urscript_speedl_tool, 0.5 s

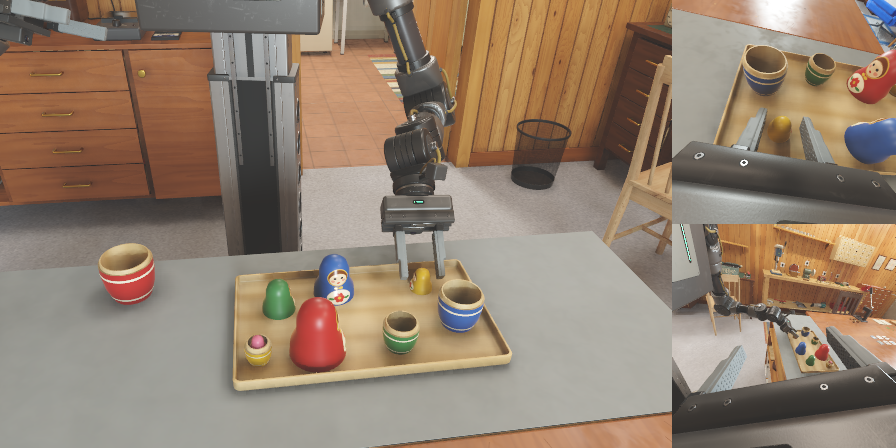R -380 183 837, 98 17 -9, -1 -40 -92, 110. L 142 505 663, 4 59 -81, -100 0 -5, 46. Camera 1292, 1 54 84, 100 -2 0

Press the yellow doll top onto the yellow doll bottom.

speedl(in_tool([0.000, 0.000, 0.000, 0.00, 0.00, 0.00]), a=5) # right
rq_move(0) # right
speedl(in_tool([0.000, 0.000, 0.000, 0.00, 0.00, 0.00]), a=5) # left
rq_move(220) # left
